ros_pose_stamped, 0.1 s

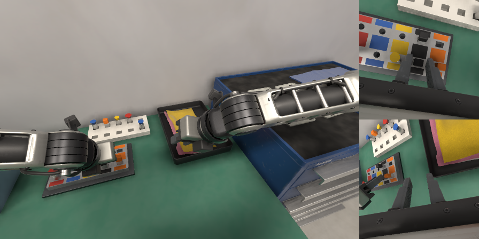R 411 -138 130, 56 32 -76, -5 -91 -42, 29. L 478 86 63, 54 -3 -84, -6 -100 0, 27. Base. Head -20 40. Camera 120 -29 467, 72 -26 -64, -34 -94 0
right_pose: {position: {x: 0.4109, y: -0.1385, z: 0.1302}, orientation: {x: -0.935, y: 0.087, z: -0.281, w: 0.199}}
right_gripper: {position: 0.0291}
left_pose: {position: {x: 0.4777, y: 0.0859, z: 0.0635}, orientation: {x: 0.959, y: -0.027, z: 0.283, w: 0.008}}
left_gripper: {position: 0.0270}
base: {forward: 0.0000, left: 0.0000, turn_left: 0.000}
head: {pan: -0.350, tilt: 0.698}

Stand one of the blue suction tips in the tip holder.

left_pose: {position: {x: 0.4786, y: 0.0855, z: 0.0815}, orientation: {x: 0.959, y: -0.027, z: 0.283, w: 0.008}}
base: {forward: -0.0001, left: 0.0000, turn_left: 0.000}
